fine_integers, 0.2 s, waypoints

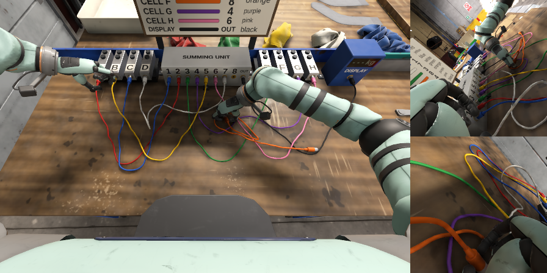R 444 -68 1, 1 0 -100, 0 100 0, 12, tips 18 22 91, 15 55 92, 6 37 54. L 469 284 144, 8 -29 -95, -28 91 -30, 14, tips 14 -21 91, 14 -58 92, 5 -37 62. Base. Head 0 57. Camera 111 1 527, 45 0 -89, 0 -100 0
44363,-6783,123,-26,31362,33,1187,1791,2170,9057,1469,5513,9171,551,3721,5426,46894,28397,14357,-4583,30311,-4637,1393,1395,-2061,9081,1414,-5769,9153,520,-3657,6230,0,0,0,17,9995

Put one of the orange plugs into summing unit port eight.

44347,-6778,137,-25,31361,39,2053,1391,1670,9057,1340,6217,9144,551,3621,6026,46890,28404,14362,-4582,30311,-4631,1400,1351,-2039,9113,1401,-5830,9127,522,-3627,6188,2,-3,0,19,9993
